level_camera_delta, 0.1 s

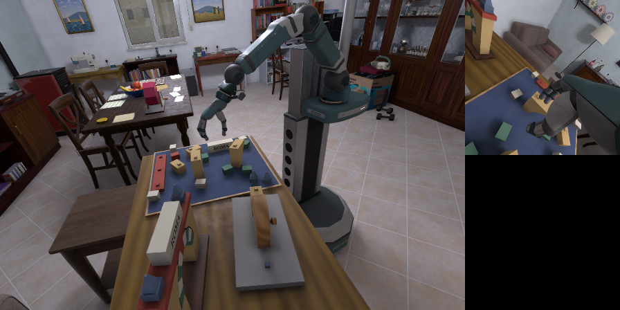R -106 398 797, 4 99 -10, -95 0 -32, 56, tips 15 11 124, 21 83 125, 4 82 125. Base. Camera 589, -5 53 85, 100 9 0

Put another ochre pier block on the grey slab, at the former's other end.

R500500499500500500500t500499500i500500500m500500500 B435498538
